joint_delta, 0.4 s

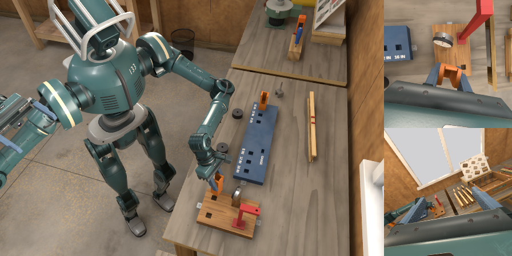R joints 17 67 72 142 -76 95 36, 265 -331 551, 94 29 -19, 28 -96 -11, 110. L joints 69 23 -75 91 -132 90 76, 552 87 150, 39 7 -92, 22 -98 1, 36. Torso joints 483. Base. Camera 933 -344 1128, -51 42 -75, 67 74 -4

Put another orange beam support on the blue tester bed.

R500499500500500501500500 L489702527577614361161464 B500500500
